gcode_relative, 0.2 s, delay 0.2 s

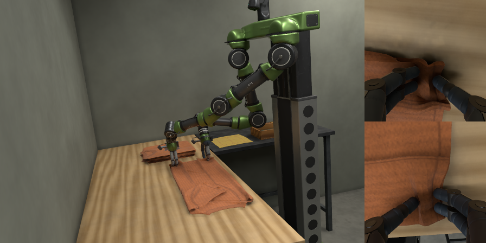R 326 -257 20, 0 0 -100, -10 -99 0, 21, tips 0 -18 145, 12 20 146, -12 20 146. L 530 -281 21, 0 1 -100, -11 -99 -1, 20, tips 0 19 145, 12 -17 147, -12 -18 146. Base. Camera 958 1497 646, -27 -94 -20, -95 30 -12

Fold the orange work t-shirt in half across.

T1 G91 G1 X0.8 Y2.9 Z0.3 A0.0 B0.0 C0.0 S0.1
T1 M100 (thumb) 0.0 2.3 0.1
T1 M100 (index) 0.0 -2.3 -0.1
T1 M100 (middle) 0.0 -2.5 -0.1
T2 G91 G1 X-0.6 Y2.6 Z0.1 A0.0 B0.0 C0.0 S6.6
T2 M100 (thumb) 0.0 -2.4 0.1
T2 M100 (index) 0.0 2.9 0.1
T2 M100 (middle) 0.0 2.1 -0.1
